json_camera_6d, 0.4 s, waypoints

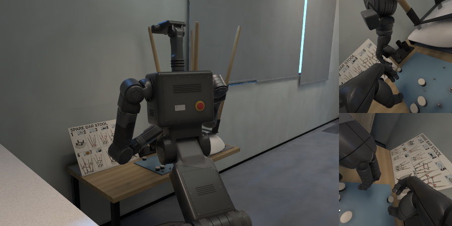R -129 209 1896, 2 98 19, -98 6 -21, 38, tips 15 21 125, 24 73 125, 6 73 125, -10 40 66, -21 40 59. L -80 221 1781, -7 94 34, 48 33 -81, 38, tips 15 -20 124, 24 -73 125, 6 -73 125, -10 -40 66, -21 -39 60. Base. Camera 1266, 0 -98 -21
{"right": {"position": [-0.129, 0.209, 1.896], "rotation": [0.218, 0.177, -0.960, -0.976, 0.060, -0.210], "gripper": 0.038, "thumb": [0.015, 0.021, 0.125], "index": [0.024, 0.073, 0.125], "middle": [0.006, 0.073, 0.125], "ring": [-0.010, 0.040, 0.066], "little": [-0.021, 0.040, 0.059]}, "left": {"position": [-0.080, 0.221, 1.781], "rotation": [0.876, -0.103, 0.472, 0.478, 0.328, -0.815], "gripper": 0.038, "thumb": [0.015, -0.020, 0.124], "index": [0.024, -0.073, 0.125], "middle": [0.006, -0.073, 0.125], "ring": [-0.010, -0.040, 0.066], "little": [-0.021, -0.039, 0.060]}, "base": [0.000, 0.000, 0.000]}

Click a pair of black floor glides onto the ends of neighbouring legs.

{"right": {"position": [-0.168, 0.252, 1.926], "rotation": [0.390, 0.191, -0.901, -0.921, 0.087, -0.381], "gripper": 0.037, "thumb": [0.015, 0.021, 0.125], "index": [0.024, 0.074, 0.125], "middle": [0.006, 0.073, 0.125], "ring": [-0.010, 0.040, 0.066], "little": [-0.021, 0.040, 0.059]}, "left": {"position": [-0.044, 0.283, 1.778], "rotation": [0.839, -0.113, 0.533, 0.537, 0.334, -0.774], "gripper": 0.038, "thumb": [0.015, -0.020, 0.124], "index": [0.024, -0.073, 0.125], "middle": [0.006, -0.074, 0.125], "ring": [-0.010, -0.040, 0.066], "little": [-0.021, -0.039, 0.060]}, "base": [0.000, 0.000, 0.000]}
